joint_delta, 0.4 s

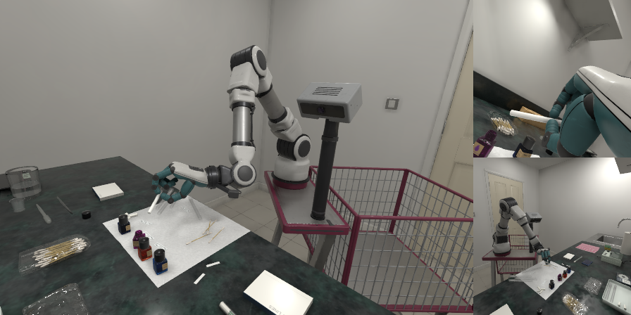R joints -34 38 29 122 39 -83 -26, 736 367 100, 76 25 -60, 58 13 80, 0, tips 17 36 106, 19 54 108, 6 43 69, -10 41 61. Camera 547 924 379, -2 -96 -29, -100 1 4

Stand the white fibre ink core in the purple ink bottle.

R461485457474490540326500t500502500i500498499m500500500r500500500
